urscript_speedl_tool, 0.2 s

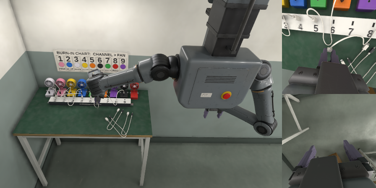R 589 1007 1022, 0 100 0, 100 0 7, 94. L -268 1025 1141, -15 98 15, 99 16 -5, 15. Base. Camera 1133, 4 63 77, 100 -7 0

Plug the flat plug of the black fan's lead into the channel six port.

speedl(in_tool([0.000, 0.000, 0.000, 0.00, 0.00, 0.00]), a=5) # right
rq_move(0) # right
speedl(in_tool([0.024, 0.024, -0.009, 0.03, 0.25, -0.59]), a=5) # left
rq_move(255) # left
set_base([0.000, 0.000, 0.00])
